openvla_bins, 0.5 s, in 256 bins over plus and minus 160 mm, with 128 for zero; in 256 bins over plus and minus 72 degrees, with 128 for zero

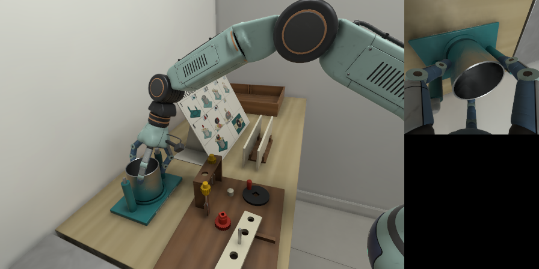R -168 106 664, -29 91 29, -84 -10 -54, 95, tips 0 -50 147, 53 31 147, -48 27 147. Base. Camera 498, -6 -88 -48

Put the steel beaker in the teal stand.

129 135 132 128 128 128 144 128 128 128 128 128 128 128 127 128 128 128 128
